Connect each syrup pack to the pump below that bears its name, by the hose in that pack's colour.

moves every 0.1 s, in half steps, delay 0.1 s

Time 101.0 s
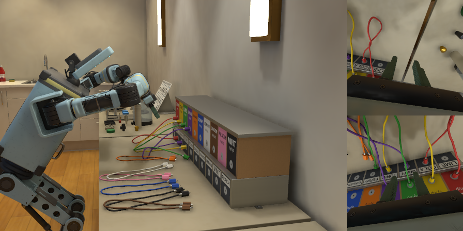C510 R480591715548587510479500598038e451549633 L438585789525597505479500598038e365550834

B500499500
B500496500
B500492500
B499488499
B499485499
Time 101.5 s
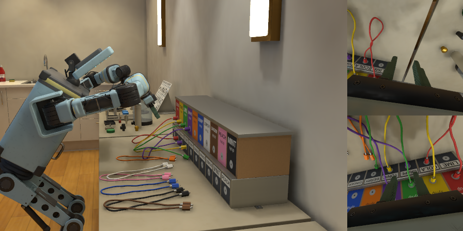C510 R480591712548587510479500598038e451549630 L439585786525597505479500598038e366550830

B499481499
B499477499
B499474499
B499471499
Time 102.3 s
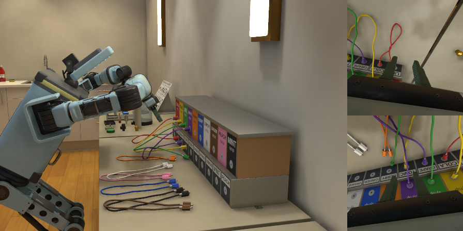C510 R485591687548587510480500598038e455549605 L443585762526597505480500598038e371550807

B498463498
B498462499
B499462499
B499462498
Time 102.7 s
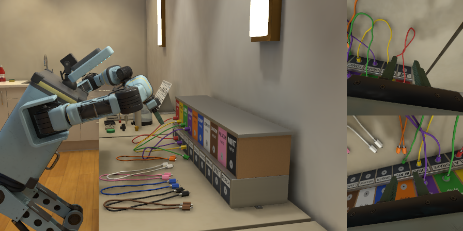C510 R488591670548587509480500598038e458549588 L447585745526597505481500598038e374550790

B499463498
B498465499
B498467499
B499469499
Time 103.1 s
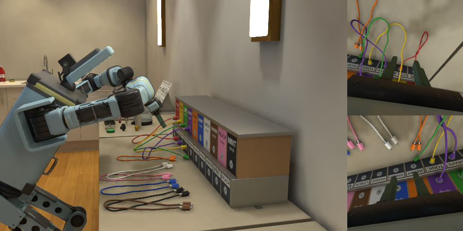C510 R490591654548587509481500598038e460549572 L450585729526597505481500598038e377550774

B499471499
B499473499
B499476499
B499480499
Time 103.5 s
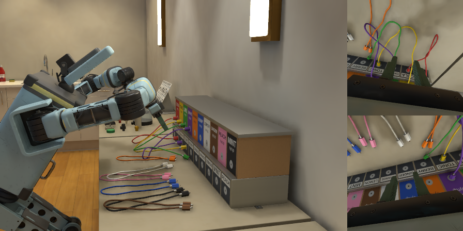C510 R492591641548587509481500598038e462549560 L452585717526597505481500598038e380550762

B499484499
B499487499
B500491500
B500495500
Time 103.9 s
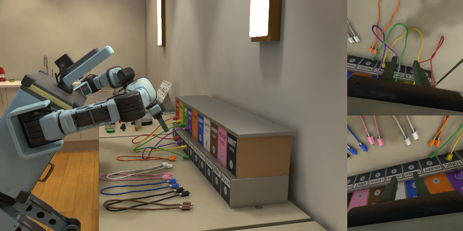C510 R493591635548587509481500598038e463549554 L453585710526597505481500598038e381550757

hold
hold
hold
hold
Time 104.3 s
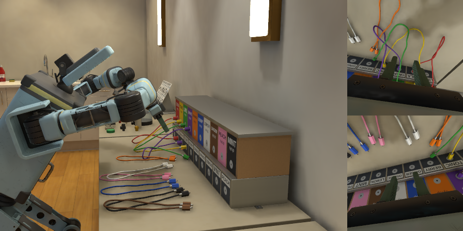C510 R493591635548587509481500598038e463549553 L453585710526597505481500598038e381550756

hold
R485496485500500504500 L525504487502502496500
R469492467498500510500 L552508475502506490500
R457488449497498516500 L576510461502510486500
R447484440496498520500 L590512454503510484500
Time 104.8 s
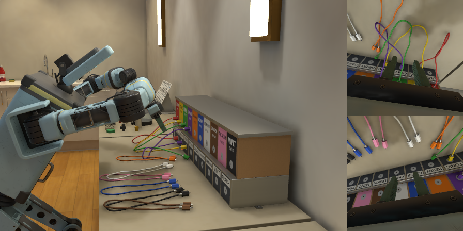C510 R489590630543590508481500598038e462548547 L461586707530595505485500599038e389549753

R442484438496500520500 L596514450501512483500e565490465
R443484441496500520500 L596514450501512483500e564494462
R450486448497498518500 L597512452502510481500e562502462
R461490459496498514500 L598514451502512481500
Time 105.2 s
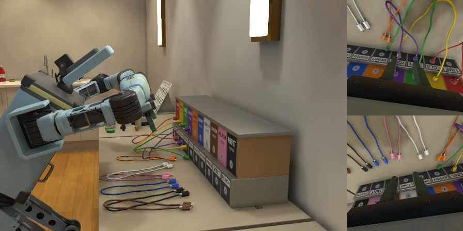C510 R478587619532595507480500598038e461547539 L479589697540591503492500600038e400548747

R479496478 L597520452502512481500
R494498493 L595524452500510480500
L589538456500510480500
L580554460499512482500e544532464
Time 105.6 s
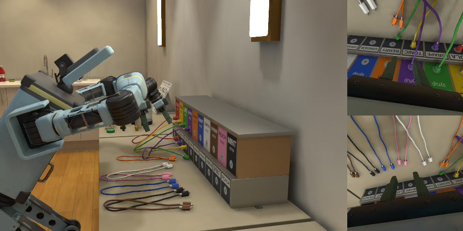C510 R473585613526596505479500598038e460547534 L500593686553585500500500600038e413551738

L565572469499512482500e532538477
L549586478500510480500
L532598486497510481500
L519598491496510483500
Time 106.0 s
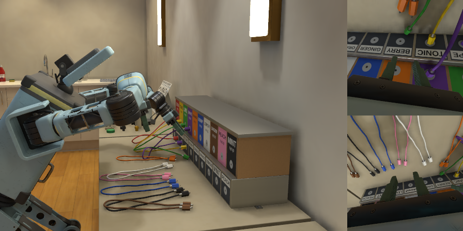C510 R473585613526596505479500598038e460547535 L514608679563578495509500600038e421560732

L508586497498510484500e494552508
L502566501498508488500
L499536502
L500512500501500498500
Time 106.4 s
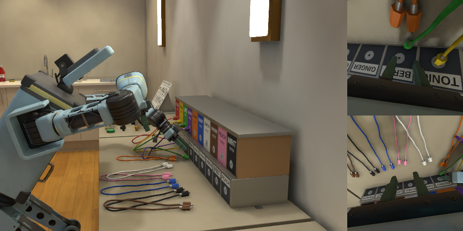C510 R473585613526596505479500598038e460547535 L517627678570570488517500599038e420572733

L500498500501500498500
hold
hold
L500508500500498504500
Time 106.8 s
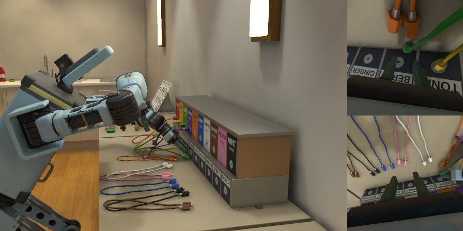C510 R473585613526596505479500598038e460547535 L517627678571569488517500599038e420573733

L498518499502496510500
L496526498503496514500
L497530501501496513500
L500532500501498507500
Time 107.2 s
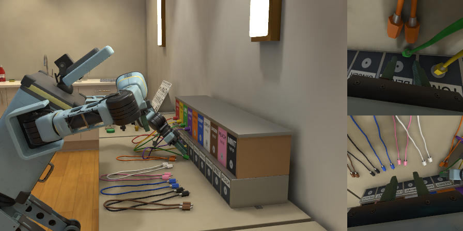C510 R473585613526596505479500598038e460547535 L516632678566575491514500599038e422573730

L500528500
L498518499
hold
hold
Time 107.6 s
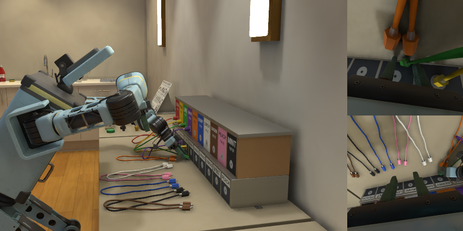C510 R473585613526596505479500598038e460547535 L516637678564576492514500599038e423575729

L500498500500500500462
hold
hold
L503502503
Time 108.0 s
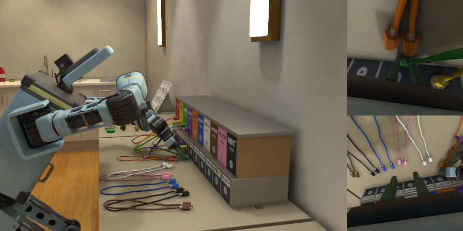C510 R473585613526596505479500598038e460547535 L516636677564576491514500599021e423575730

hold
hold
hold
L492478503500498500500e494480508
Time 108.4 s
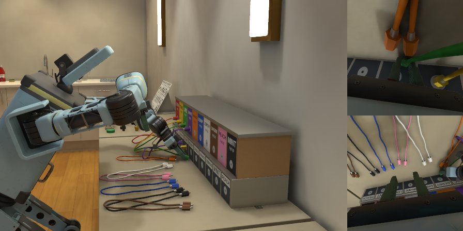C510 R473585613526596505479500598038e460547535 L516636677564576491514500599019e423575730

L479452508
L468430528500494496500
L465424550498488488500
L470422563499480482500
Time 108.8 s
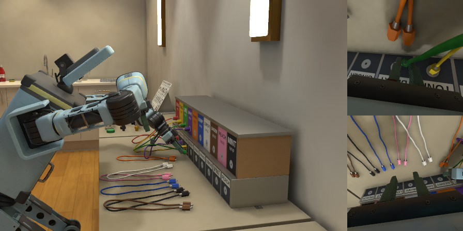C510 R473585613526596505479500598038e460547535 L511625682567574494510500600019e416569737

L475426568501474478500e450480546
L482420557501474477500e463476530
L487410546501474477500e472474520
L485408550502478479500
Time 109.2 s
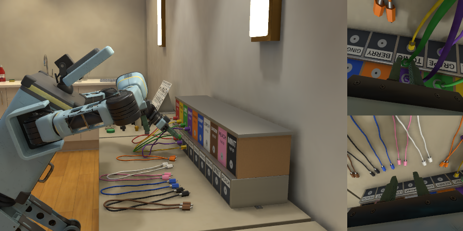C510 R473585613526596505479500598038e460547535 L506608695578562506492500600019e407564745

L477420564502482486500
L474434587502488490500
L471462598
L468482606502498496500e418500543
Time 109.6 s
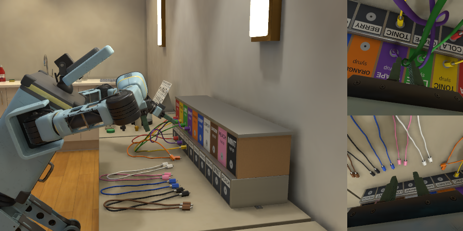C510 R473585613526596505479500598038e460547535 L502594706581556515482500598019e399561750

L464494609e419502537
L463500606e419508531
L465504602e424512524
L465502601e426512520
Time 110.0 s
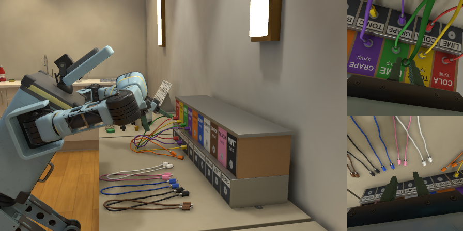C510 R473585613526596505479500598038e460547535 L493592732582555516481500598019e377563759

L464502600e430512516
L463502602e436510512
L465506602e442510508
L466516599e450512505
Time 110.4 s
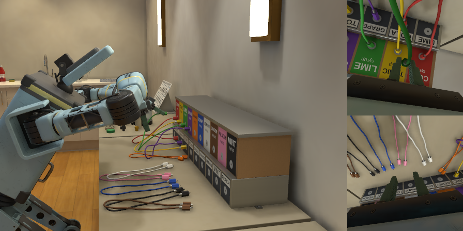C510 R473585613526596505479500598038e460547535 L486593754582555515481500598019e363565762

L466528594e457512503
L468544589e467512501
L471560581e476510500
L479578563502500501500
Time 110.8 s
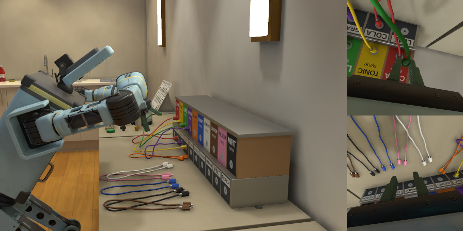C510 R473585613526596505479500598038e460547535 L479600774582555515481501598019e356568762

L489586541
L512584498
L532574457
L550562434
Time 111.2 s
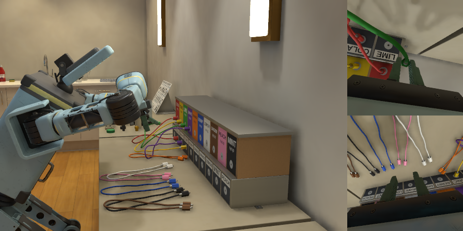C510 R473585613526596505479500598038e460547535 L479618779582555516481500598019e360571762

L561550435
L563536460
L556522487e561506489
L533510499e534498493
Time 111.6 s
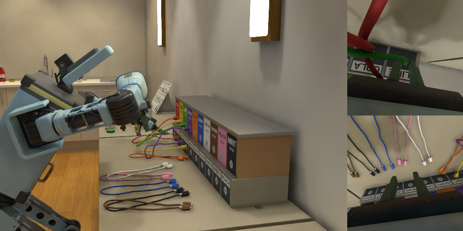C510 R473585613526596505479500598038e460547535 L490627768582555515481500598019e371574761

Le510498498
hold
hold
L506502501499500502500
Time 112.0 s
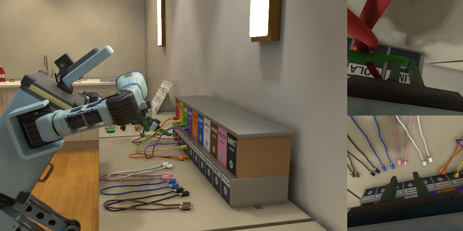C510 R473585613526596505479500598038e460547535 L494629768582555516481500598019e376574760

L514502502498500504500
L516500503
L514500504
L518500503
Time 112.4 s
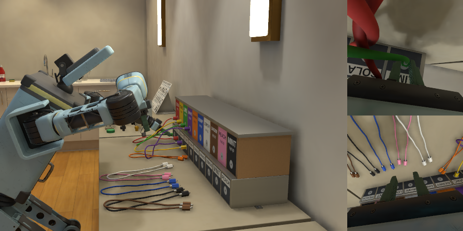C510 R473585613526596505479500598038e460547535 L496629768581556515481500598019e378573759

L522498505
L532500507
L538502508
L537502505
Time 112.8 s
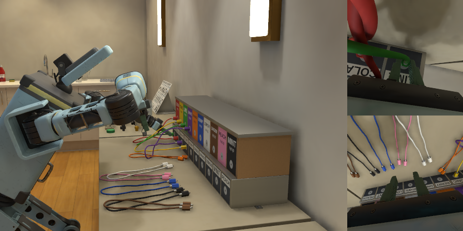C510 R472585613526596505479500598038e460547535 L497629769581557515481500598019e381573759

hold
L529500504
hold
hold
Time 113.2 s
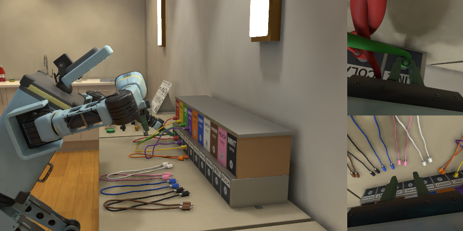C510 R472585613526596505479500598038e460547535 L499629770580558515481500598019e382573758

L528500501
L530500502
hold
hold
L513500499
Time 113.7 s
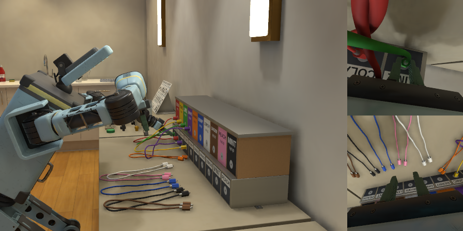C510 R472585613526596505479500598038e460547535 L499629770580558515481500598019e383573758

L495498496
L493498495
L494498493
hold
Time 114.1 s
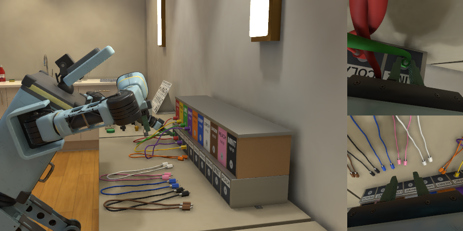C510 R473585613526596505480500598038e460547534 L499629770581557516481500598019e381573759

hold
L514500497
L532500501e538490488
L533500503e535492489
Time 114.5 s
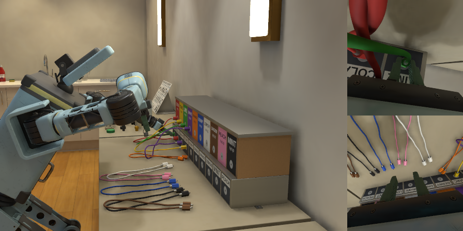C510 R472585613526596505479500598038e460547535 L499629770581557516481500598019e383572758

L529500504
L509500499
L493500497
L492500494
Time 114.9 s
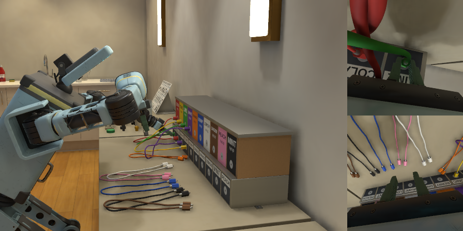C510 R472585613526596505479500598038e460547535 L499629770580558516481500598019e382572758

hold
L494500493
hold
L494500493500502500519
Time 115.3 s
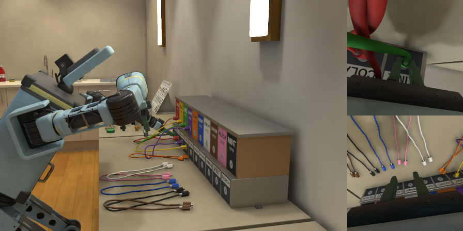C510 R473585613526596505479500598038e460547535 L499629770581557516481500598019e381573758

hold
hold
hold
hold
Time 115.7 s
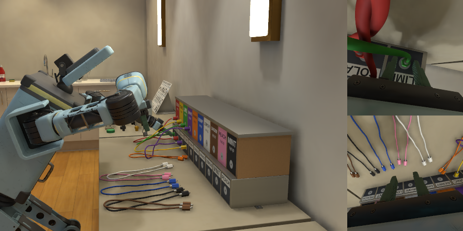C510 R473585613526596505479500598038e460547535 L498629769581557515481500598038e381572759

L500500500
hold
hold
R514512482 L477488497
R529526462502498496500 L452476495
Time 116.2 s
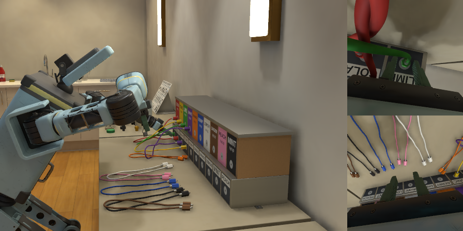C510 R473585613526596505479500598038e459548533 L498629769581557515482501598038e379572759

R541536446503496493500 L431466509
R549542436502496490500 L422464530
R555546432502494490500 L428472556
R555548432502494490500 L444476574
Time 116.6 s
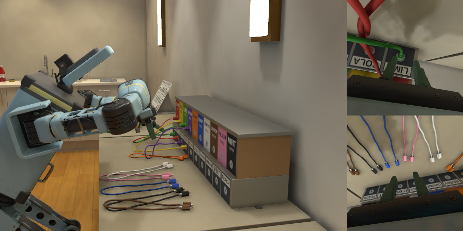C510 R483594600531595508477500597038e456556519 L483622773581557515481500598038e362570762

R555548432502496490500e470526437 L458460571
R555546432502496490500 L469436556
R553544432502494490500 L477416527
R553546432502494490500 L479410498498502504500
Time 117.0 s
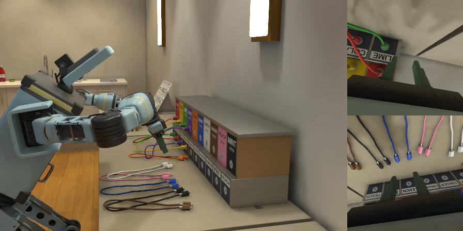C510 R493603588536593510473500596038e451561509 L475613786581556515481500598038e355569762

R555548432504496491500 L472422473496500514500
R553550433504496491500 L462442457496498524500
R548556438502496490500 L457460453495498533500
R543560447502496490500 L459474454493500536500
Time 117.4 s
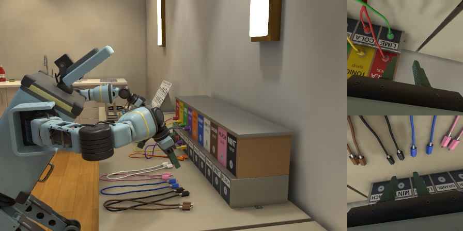C510 R505614573542590514469499595038e443568498 L468596781575564514481500598038e351568762

R530560465501496492500 L460482452493500536500
R516554483502496494500 L460484452493498536500
R504532495 L460484452491498535500
Re499504497 L458486451491500535500e526478500
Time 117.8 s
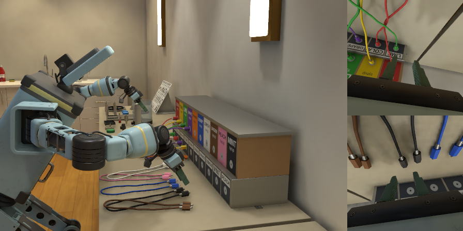C510 R511626564546587517466500594038e439573494 L459591771556582511481500598038e353565762

L456484451493500536500
L455482448494498534500
L457484449495498526500
L462486457496498515500
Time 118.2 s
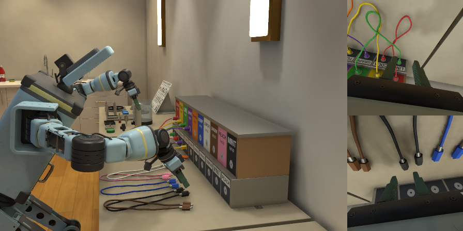C510 R511628564547587517466500594038e439574494 L449587761533594507480500598038e358561762

L476492474497500507500
R500500500
hold
hold
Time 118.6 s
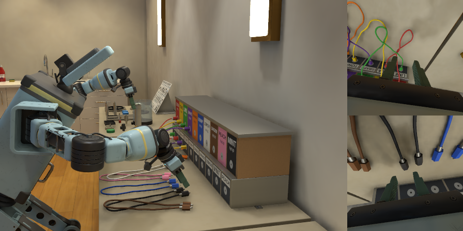C510 R511628564547587517466500594038e439574494 L443585755526596505480500598038e358561762

hold
hold
R500512500498498499494e500498500
R501524503498494499500e503502503
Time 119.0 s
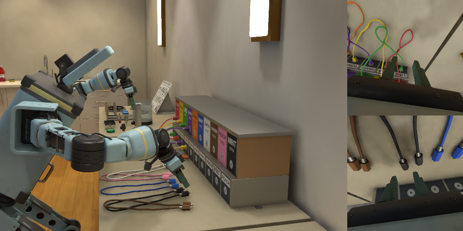C510 R511629564547587517465500594038e439574494 L444585755526597505480500598038e358561762

R500534504499492502500e503508503
R499542502499492502500e503510503
R499538502
R500528500
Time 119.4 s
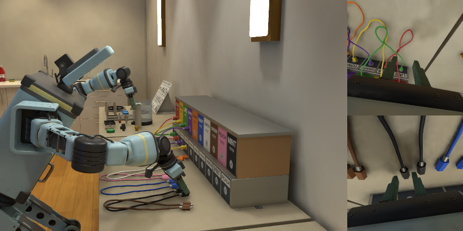C510 R511636565545587519461501592032e439575495 L444585755526597505480500598038e358561762

R500516500
hold
hold
R500500500500500500468
hold
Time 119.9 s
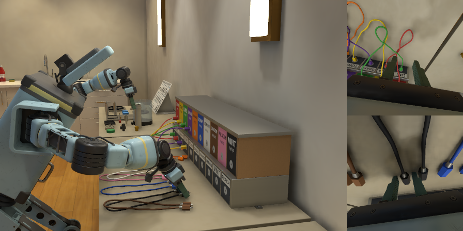C510 R511639565545587519461501592032e439576495 L444585755526597505480500598038e358561762

hold
hold
hold
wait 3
R501472498
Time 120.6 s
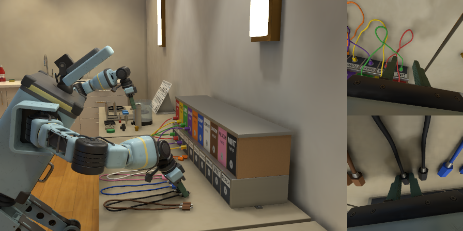C510 R511639565545587519461501592019e439576495 L444585755526597505480500598038e358561762

R503442497500502500500
R513416490500506500500
R525406482500510500500
R539406471500512500500
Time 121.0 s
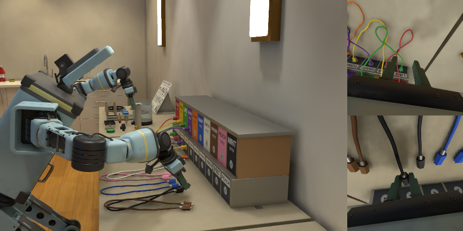C510 R513628564546587518463500593019e439573494 L444585755526597505480500598038e358561762

R551412463500514500500
R560420456500514500500
R567430455501514498500
R580450460499512497500e528476532
